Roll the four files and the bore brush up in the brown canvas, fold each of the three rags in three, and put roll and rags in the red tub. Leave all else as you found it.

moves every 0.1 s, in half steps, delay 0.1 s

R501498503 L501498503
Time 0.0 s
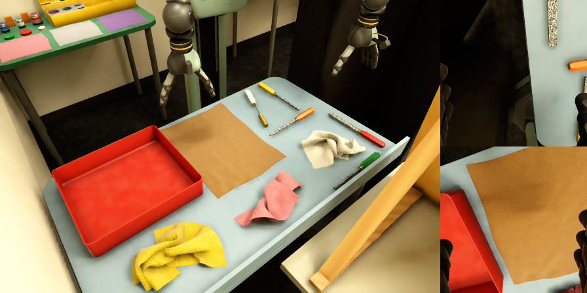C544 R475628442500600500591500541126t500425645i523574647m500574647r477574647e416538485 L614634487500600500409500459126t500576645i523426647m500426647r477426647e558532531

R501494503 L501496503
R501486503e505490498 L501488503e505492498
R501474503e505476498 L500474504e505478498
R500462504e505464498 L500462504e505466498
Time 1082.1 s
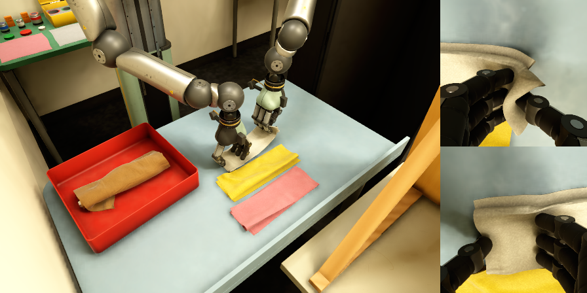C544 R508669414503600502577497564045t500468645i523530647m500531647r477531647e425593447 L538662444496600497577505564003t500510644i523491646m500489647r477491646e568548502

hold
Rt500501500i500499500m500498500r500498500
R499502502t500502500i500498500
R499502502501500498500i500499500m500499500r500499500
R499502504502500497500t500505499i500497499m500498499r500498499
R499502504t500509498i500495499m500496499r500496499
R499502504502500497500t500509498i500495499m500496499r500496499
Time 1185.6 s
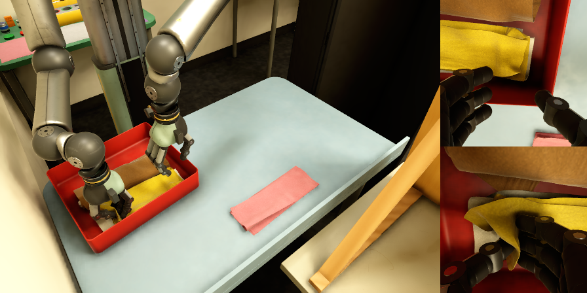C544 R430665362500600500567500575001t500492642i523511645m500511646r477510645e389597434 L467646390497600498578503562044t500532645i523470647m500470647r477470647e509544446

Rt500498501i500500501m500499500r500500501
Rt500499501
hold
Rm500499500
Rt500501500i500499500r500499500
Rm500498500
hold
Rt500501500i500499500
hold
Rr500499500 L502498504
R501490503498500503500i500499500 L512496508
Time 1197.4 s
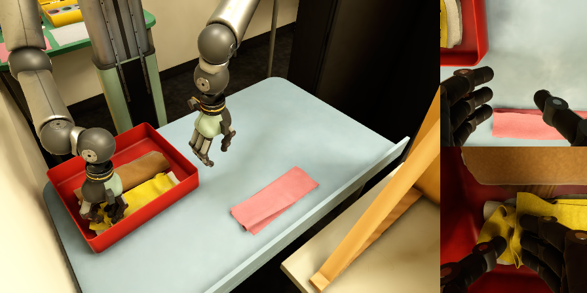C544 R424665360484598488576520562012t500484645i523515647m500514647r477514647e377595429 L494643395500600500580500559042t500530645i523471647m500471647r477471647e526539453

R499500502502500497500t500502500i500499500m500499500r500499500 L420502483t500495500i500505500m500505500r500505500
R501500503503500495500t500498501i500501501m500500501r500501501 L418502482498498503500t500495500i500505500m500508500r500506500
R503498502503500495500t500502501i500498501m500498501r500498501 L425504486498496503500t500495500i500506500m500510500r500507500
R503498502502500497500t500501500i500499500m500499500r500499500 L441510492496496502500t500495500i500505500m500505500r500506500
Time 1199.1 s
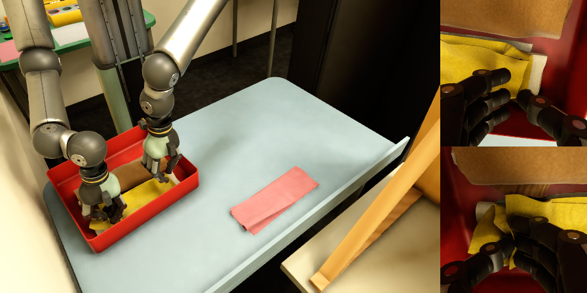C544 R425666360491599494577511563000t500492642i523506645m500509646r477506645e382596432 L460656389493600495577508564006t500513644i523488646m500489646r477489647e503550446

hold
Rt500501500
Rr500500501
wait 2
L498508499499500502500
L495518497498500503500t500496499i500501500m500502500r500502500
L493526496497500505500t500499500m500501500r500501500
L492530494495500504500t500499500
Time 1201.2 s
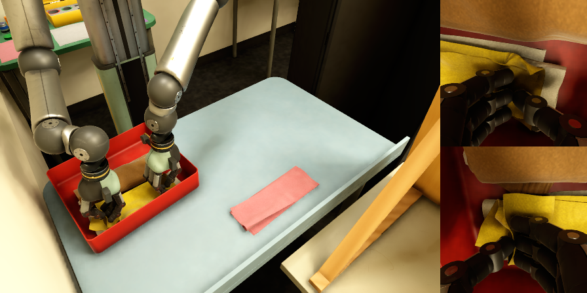C544 R424662360487599491576516563000t500492643i523506645m500508646r477506646e381596432 L459668387490599493576512563000t500508643i523491645m500493646r477492645e495556448

R499494502 L502498504t500499500
L502498504
Lt500500501i500499500m500501500r500499500
Lt500501501i500499501
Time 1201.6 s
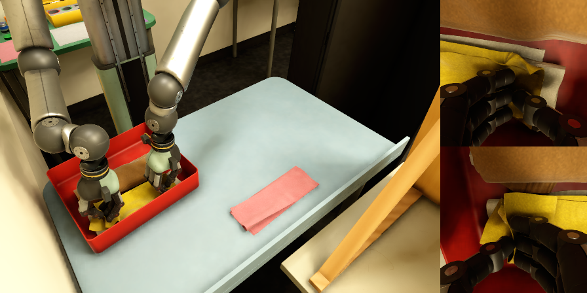C544 R424662359486599490576517563000t500492643i523506645m500508646r477506646e381596432 L459668387491599493576512563000t500507643i523492645m500492646r477493646e496556448

Lt500501501r500499501
Li500499501m500501500
R500496500 L501500503501500498500t500501500
L502502504
R499496502 L501502506501500498500
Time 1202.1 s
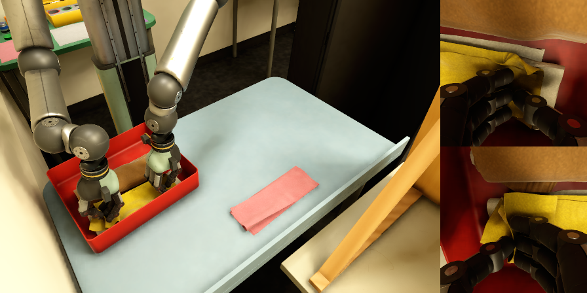C544 R424661359486599490576517563000t500492643i523506645m500508646r477506646e381596432 L459668387491599493576511563000t500508644i523491646m500492646r477492646e495556448

R499494502 L503500507501500498500
R497494501499500502500 L503500507501500498500t500501501
R496496499 L507500507501500498500
R496496499497500501500 L509500508502500497500
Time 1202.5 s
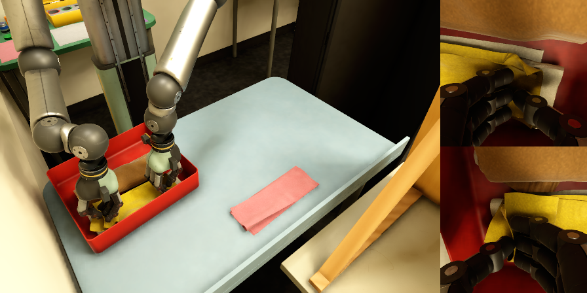C544 R423661359485598490576518563000t500492643i523506645m500508646r477506646e381596432 L460668388492600494577510563000t500509644i523491646m500492646r477492646e494556448

R496496499497500501500 L509500508
R494496498498500503500 L508500510
R496496499 L509500511501500498500
R498496499499500502500 L509500511
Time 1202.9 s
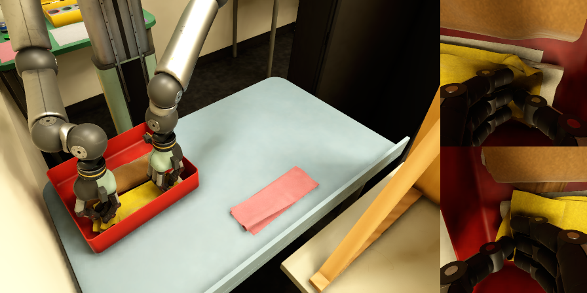C544 R422661358484598488576519562000t500492643i523506645m500508646r477506646e380596432 L461668388493600495577508564000t500509644i523491646m500492646r477492646e495555448

R498496499 L506500509501500498500
R497496501499500502500 L506500506
hold
hold
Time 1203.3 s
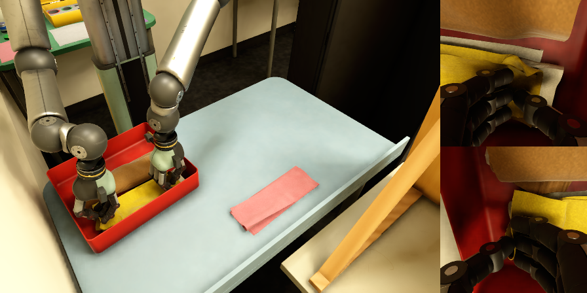C544 R422660358483598488575521562000t500492643i523506645m500508646r477506646e379596431 L462668390494600496577507564000t500509644i523491646m500492646r477492646e496555448

hold
R500498500499500502500m500498500
R498496499498500503500i500500501
R495496497495500504500
R493496496494500506500
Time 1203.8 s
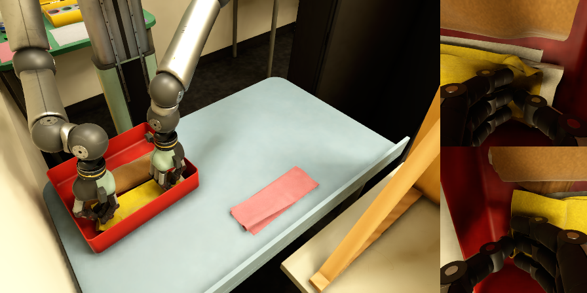C544 R421660357482597487575523562000t500492643i523506645m500508646r477506646e379596430 L462668390494600496577507564000t500509644i523491646m500492646r477492646e496555448

R493494496494500508500m500498499
R493494496494500508500
R495496497496500507500
R497496498t500501500
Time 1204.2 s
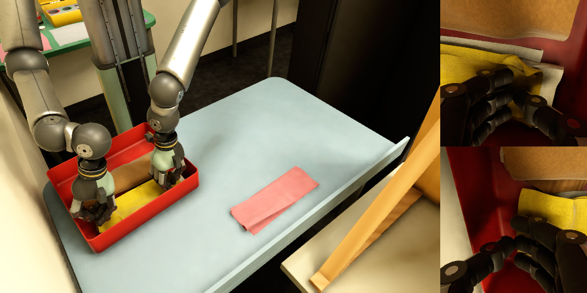C544 R420659356476596483574529561000t500492643i523506646m500507646r477506646e375594428 L462668390494600496577507564000t500509644i523491646m500492646r477492646e496555448

R499496502497500501500
Rt500499502i500499501m500498501r500499501
Rt500501502i500498501m500497501r500498501
hold
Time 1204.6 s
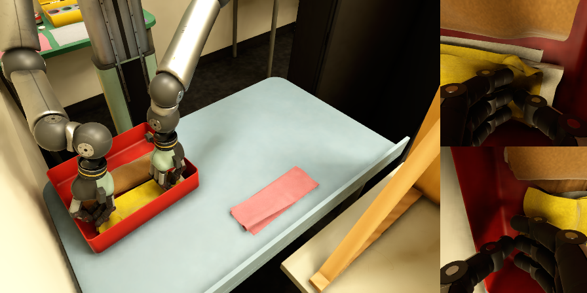C544 R419659355475595481573531560000t500492644i523506646m500507647r477506646e374594427 L462668390494600496577507564000t500509644i523491646m500492646r477492646e496555448

Rt500499500i500499500m500498499r500499500
Rt500504498i500497499m500495498r500497499
Rt500503498i500498499m500496498
Rt500503499
hold
L501498503
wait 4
R501490503501500498500t500501499i500502500m500498499r500502500 L501488503t500502500i500499500m500499500r500498500
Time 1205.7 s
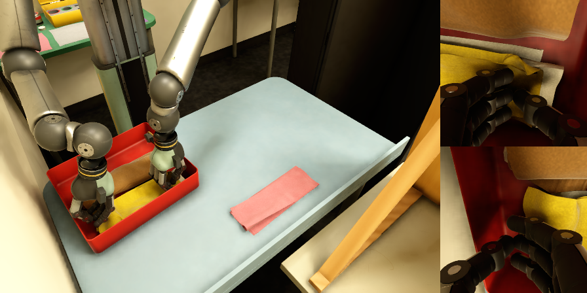C544 R419659355475595481573531561000t500492644i523503646m500507647r477502646e374594427 L462668389494600496577507564000t500509645i523491646m500492646r477492646e496555448

R502480504502500497500t500492501i500511501m500507500r500512501 L501474503t500510501i500491501m500491501r500491501
R505472503503500495500t500481501i500518501m500519500r500521501 L501460503t500519501i500483501m500482501r500482501
R507466504504500493500t500477501i500522501m500517500r500525501 L501450506t500521500i500481500m500481500r500481500
R511460505506500492500t500482500i500519500m500517499 L507438504m500485500r500486500
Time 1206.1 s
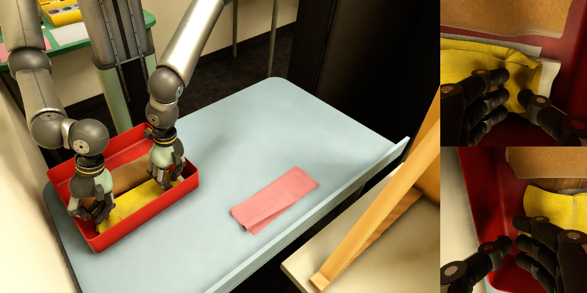C544 R420656355478596483574528561009t500486645i523511647m500513647r477512647e377595430 L462663389495600496577507564014t500516645i523483647m500485647r477484647e500553447

R517456507504500486500 L513432502501502498500m500492499
R522456507504502483500 L522434500503502495500
R529462507504502483500m500503500 L531442501503502495500
R543470507504502483500 L547456502504504498500
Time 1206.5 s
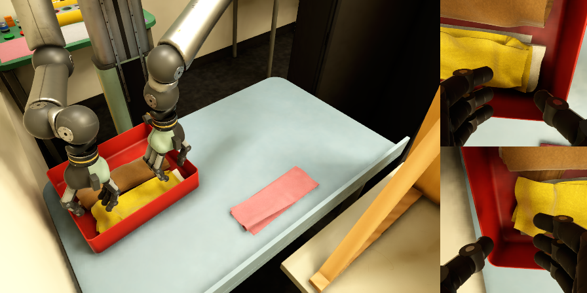C544 R423648356486598486576519562040t500470645i523529647m500528646r477529647e390597437 L465651389496600496577506563042t500531645i523470647m500471647r477471647e507547446

R560476507504502483500 L566470505504504498500
R575480506503504485500 L584478508502504497500
R581482508504504486500 L591482508502504497500e547474512
R567486508502502489500 L578486506
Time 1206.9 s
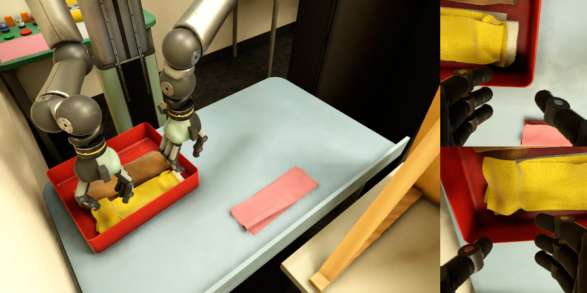C544 R436642357500599490579506560043t500468645i523530647m500530646r477530647e402596440 L479642390499600498579502561044t500532645i523470646m500470646r477471647e516542448

R547490505500502493500 L553490507501502498500
R524496504501502496500 L527494506
hold
hold
